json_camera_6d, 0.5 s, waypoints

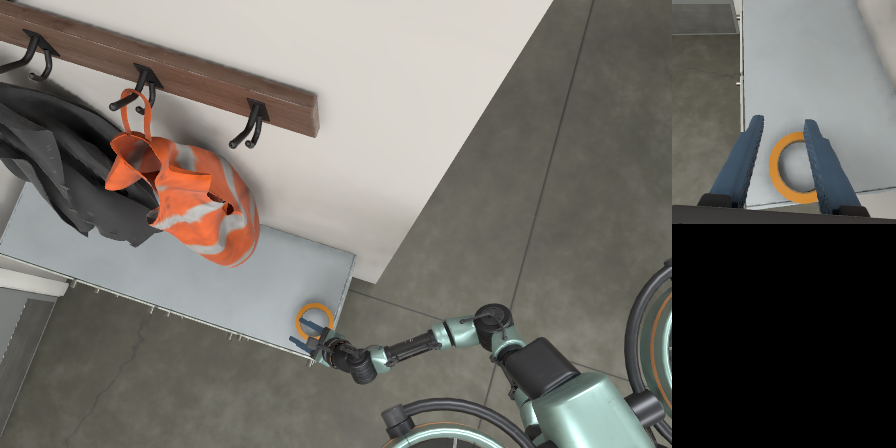R -92 268 1543, -61 -19 77, 47 -87 16, 40. Camera 1689, 0 -19 -98
{"arm": {"position": [-0.092, 0.268, 1.543], "rotation": [-0.636, -0.458, -0.622, 0.469, -0.869, 0.161], "gripper": 0.040}}

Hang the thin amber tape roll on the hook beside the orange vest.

{"arm": {"position": [-0.055, 0.307, 1.609], "rotation": [-0.680, -0.437, -0.589, 0.418, -0.891, 0.178], "gripper": 0.040}}
